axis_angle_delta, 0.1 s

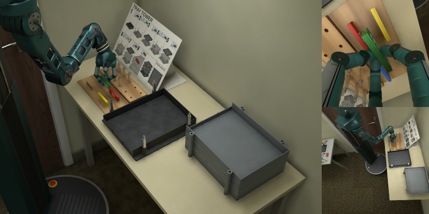R 247 332 120, -8 -7 -99, -94 33 6, 5, tips 0 -7 150, 15 9 152, -6 4 151. Base. Camera 650 -1141 1363, -7 73 -68, 100 10 0

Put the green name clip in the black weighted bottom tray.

position: 3.9 -3.3 1.0; rotation: 0.06 -0.70 -0.71 0.7; gripper: 0.0; thumb: 0.0 1.0 -0.6; index: -2.1 -1.2 -1.3; middle: 1.6 -0.9 -1.2
base: 0.0 0.0 0.0
